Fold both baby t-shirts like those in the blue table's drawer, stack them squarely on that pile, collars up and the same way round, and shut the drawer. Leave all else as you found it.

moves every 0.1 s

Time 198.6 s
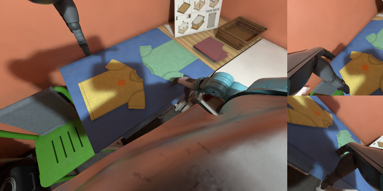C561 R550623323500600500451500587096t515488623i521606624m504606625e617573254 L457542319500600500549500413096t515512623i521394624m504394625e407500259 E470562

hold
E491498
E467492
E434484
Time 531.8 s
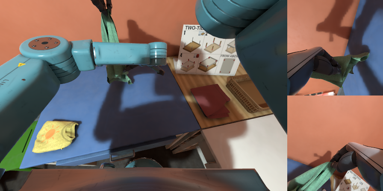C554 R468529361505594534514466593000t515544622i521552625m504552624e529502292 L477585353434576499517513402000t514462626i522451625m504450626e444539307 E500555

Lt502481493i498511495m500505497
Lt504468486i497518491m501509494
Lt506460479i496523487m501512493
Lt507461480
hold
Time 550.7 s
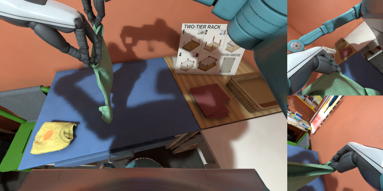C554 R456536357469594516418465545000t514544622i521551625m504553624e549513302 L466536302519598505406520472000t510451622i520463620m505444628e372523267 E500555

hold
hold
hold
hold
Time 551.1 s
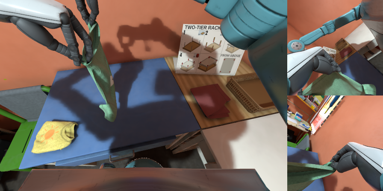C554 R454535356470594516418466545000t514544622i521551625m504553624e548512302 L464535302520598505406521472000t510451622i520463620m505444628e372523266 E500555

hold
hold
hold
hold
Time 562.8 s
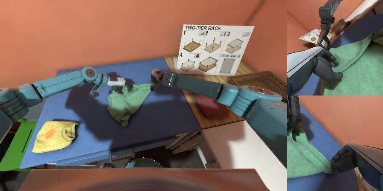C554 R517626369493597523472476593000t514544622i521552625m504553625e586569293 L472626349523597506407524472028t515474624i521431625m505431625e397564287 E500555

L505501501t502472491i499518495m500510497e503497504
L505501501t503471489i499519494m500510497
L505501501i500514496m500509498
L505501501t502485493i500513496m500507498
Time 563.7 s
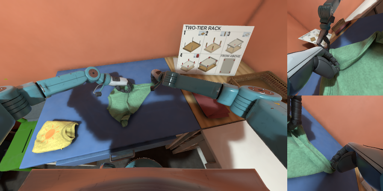C554 R517626369493597523472476593000t514544622i521552625m504553625e586569293 L474627349523597507407524472000t517456620i521442624m504444623e399563289 E500555

Lt502479490i499519492m500508497
Lt503478489
Lt503477488i499520491m501508496
Lm501506498
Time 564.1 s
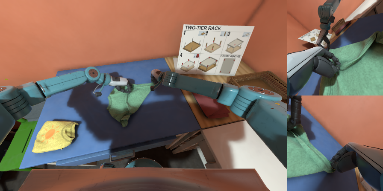C554 R517626369493597523472476593000t514544622i521552625m504553625e586569293 L474627349523597507407524472000t518454621i526444624m504448622e399563289 E500555

L502494499500501501500
L505483498500504503500m500506498
L507475496499506504500t501477488i493519491
L508472496499506505500
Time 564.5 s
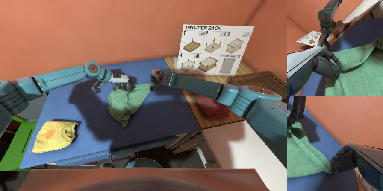C554 R517626369493597523472476593000t514544622i521552625m504553625e586569293 L476620348519598505405520477000t519454621i529445624m504449623e398559291 E500555

L506479497499505504500i492519492m500506497
L503489499t501477488i491517493
Lt501476488i491518492m501507497
L500500500
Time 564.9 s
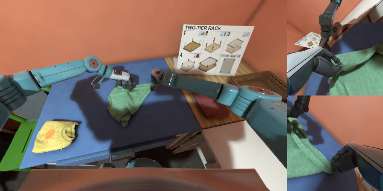C554 R517626369493597523472476593000t514544622i521552625m504553625e586569293 L477615348517599504403517480000t518454621i528446625m504449623e399555292 E500555

hold
Lt502476487i493521490m500508496
L500500500
hold
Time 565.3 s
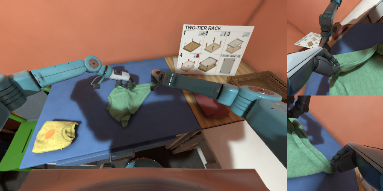C554 R517626369493597523472476593000t514544622i521552625m504553625e586569293 L477615347517598503403517480000t515453621i522443626m503449623e399556292 E500555

Lt504476487i497524489
hold
Lm502508496
Lt504475486
Lm501509495
hold
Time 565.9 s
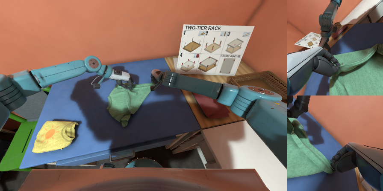C554 R517626369493597523472476593000t514544622i521552625m504553625e586569293 L477615348517598504403517480000t516453622i523444626m504449624e399556292 E500555

hold
Lt504474486
Li496524488m503508496
hold
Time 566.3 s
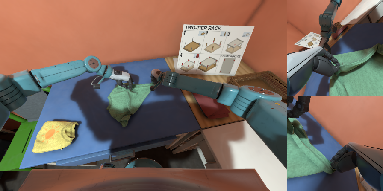C554 R517626369493597523472476593000t514544622i521552625m504553625e586569293 L477615348517598504403517480000t515453622i523444626m503449624e399556292 E500555

hold
Lm501509495
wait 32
R500500500499493500500e504491503 L508493495499502502500
R500500500498485499500 L515487490499504503500
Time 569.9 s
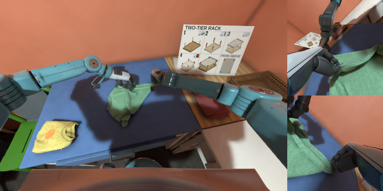C554 R517626368492597523471476593000t514544622i521552625m504553625e586568294 L477615347517599503403517480000t516453622i523444626m504449624e399555293 E500555

R502500501499482499500 L519483488500506504500
R501500500499482499500 L518484488499506504500e508484509
R500500500498481500500 L519483488499506504500
R500500501498481500500 L519484488499506504500
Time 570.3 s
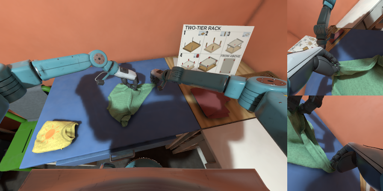C554 R517626368488598518445479581000t514544622i521551625m504553625e589560296 L486608342511599501401511489000t516453622i523444626m504449624e403549297 E500555

R501500501499483500500 L523490487500508504500
R502499501500486500500e493476510 L526496486500510504500
R503499501500487500500e495489505 L527499485500511504500
R502499501500488500500 L527499487500510503500
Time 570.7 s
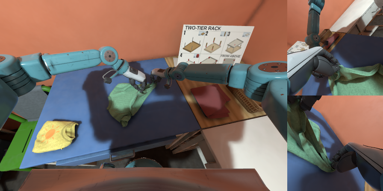C554 R518626369485598515429479567000t514544622i521551625m504553625e587552300 L496605336505600500400505502000t516453622i523444626m504449624e410546301 E500555

R500500500499487500500 L527500487500510503500
R501500500500486500500 L528501486500511504500
R502500500500489500500 L528505485500510504500
R502500500500494500500 L527510485501509503500e527500507
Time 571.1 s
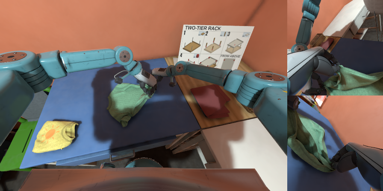C554 R518626369483598511419479555000t514544622i521551625m504553625e586559298 L507606330499600500401500517000t516453622i523444626m504449624e421546304 E500555

R501500500500496500500 L526514484501508503500
R501500500500497500500 L526515485501507503500
R502500500500497500500 L526515484501507503500
R502500500 L526515485501507503500
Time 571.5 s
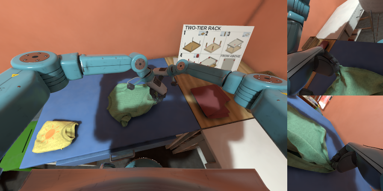C554 R519626369482598510416479551000t514544622i521551625m504553625e585561297 L517612324495600501404495527000t516453622i523444626m504449624e433548306 E500555

R502500501500499500500 L522516487501506502500
R503501501 L518518490500505502500
R503501501 L516519492500504501500
R504501501t506528485 L516519493501504501500
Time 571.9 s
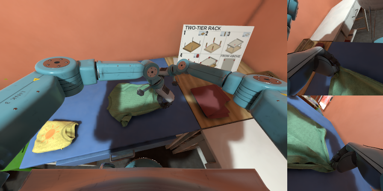C554 R520626369482598510416479550000t514544622i521551625m504553625e586561297 L525619319492600502407492535000t516453622i523444626m504449624e443552305 E500555

R504500501 L515519492501504501500
R503500500 L515518492501504502500
R502500500 L512513494t502480490i496520491m501507496
L508506497t501493498i497511496m500501499e508508496
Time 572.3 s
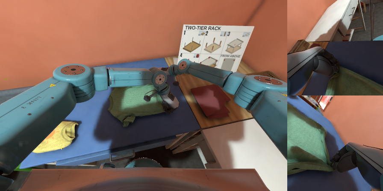C554 R521626369482598510416479550000t514544622i521551625m504553625e586561297 L531626316490599504409489539000t517454622i525444626m504449624e451557303 E500555

L505502498t498511502i496497499m500491501e503509497
L504501498t497509502i494498500m500496501e503508497
L504501498t499515502i497495499m500491500e503506497
L505501498t500515501i499490500m500489500e503506497
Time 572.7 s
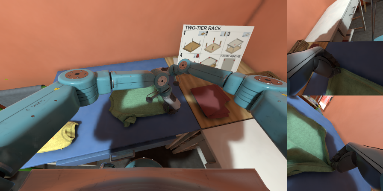C554 R521626369482598510416479550000t514544622i521551625m504553625e586561297 L533627316490599504409490539004t515462624i521443625m504443625e452560302 E500555

L508501497500500498500t500511500i500490500e504509496
L510501496499500497500e505509496
L512500495498500496500
L513500494498500496500
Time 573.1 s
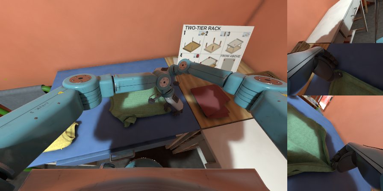C554 R521626370482598510416479550000t514544622i521551625m504553625e586561297 L537627314494600502408493539027t515474624i521432625m504432625e454563300 E500555

L514499494498500495500
L513499495498500495500
L510488496
L506473498
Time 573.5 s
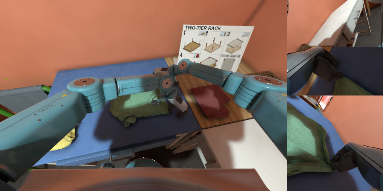C554 R521626369482598510416479550000t514544622i521551625m504553625e586561297 L542626311500600500408500539027t515474624i521432625m504432625e456564299 E500555

L504463499
L502463499
L502475499
L500490499
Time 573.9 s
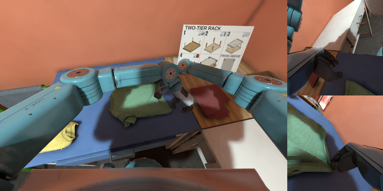C554 R521626369482598510416479550000t514544622i521551625m504553625e586561297 L544612311500600500408500539027t515474624i521432625m504432625e455558302 E500555

L500498500
hold
hold
hold
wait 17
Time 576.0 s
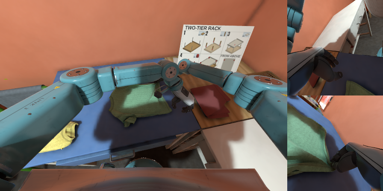C554 R521626369482598510416479550000t514544622i521551625m504553625e586561297 L544611311500600500408500539027t515474624i521432625m504432625e455558302 E500555

R500500500500501500500 L479497505500493499500t500502500i500498500m500498500e472496506
R500500500500503500500 L458494510500486498500e446494509
R499499501501505500500 L446493513500482498500i500499500e435494506
R499499500500505500500 L448493513499482498500e439495499
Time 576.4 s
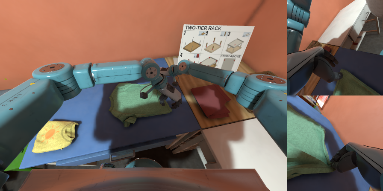C554 R521626370482598512419479554000t514544622i521551625m504553625e587560297 L528609315502600500402502521031t515476624i521430625m504430625e438556304 E500555

R501500500500505500500 L449493513499482498500e442494494
R500500500500504500500 L449493513499482498500
R499500500500504500500 L448493513499482499500
R500500500500505500500 L450493513499482499500t500503500i500497500m500497500
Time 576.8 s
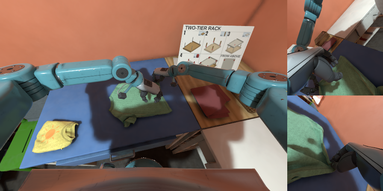C554 R521626370483598512422479559000t514544622i521551625m504553625e588558297 L506606321505600500400505495031t515476624i521430625m504430625e415553301 E500555

R500500500500508500500e501483505 L459496517500482500500t500506500i500494500m500494500
R500500501501510500500 L468500521500482500500
R500500501501510500500e497477508 L474501524499483501500
R500500499500509500500 L475502523499483501500
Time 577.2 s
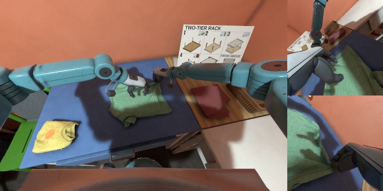C554 R521626370485598516430479569000t514544622i521551625m504553625e588550300 L493605329505600501405505470042t515482624i521425625m504424625e402552295 E500555

R499500499499509501500 L475502523499483501500
R499499500500511501500 L474501524500483501500e489495494
R500501501501512500500 L474501524500482501500e490494494
R501500502501511500500 L474501524500482501500
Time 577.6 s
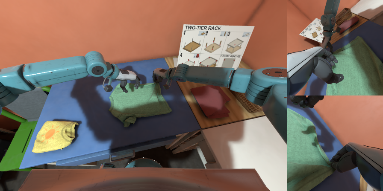C554 R521626370487598518442478578000t514544622i521551625m504553625e590555298 L482606339503600501415503447042t515482624i521425625m504424625e397551293 E500555

R500500501501511500500 L473502524499482501500
R499500500501511501500 L473502525499482501500
R500500501501511501500 L474502525500482501500
R500499501501510500500 L474502524500482501500
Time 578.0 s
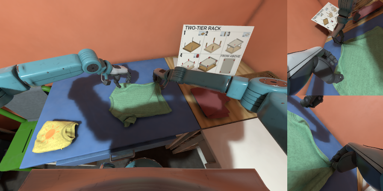C554 R521626370489597520455477586000t514544622i521551625m504553625e590562295 L471607350502600500432502427042t515482624i521425625m504424625e395551291 E500555

R499500501501510500500 L473502524500482501500
R499500500500511500500 L473501524500482501500
R500500500500511500500 L474501524499482501500
R500500500501511500500 L474502524499482501500
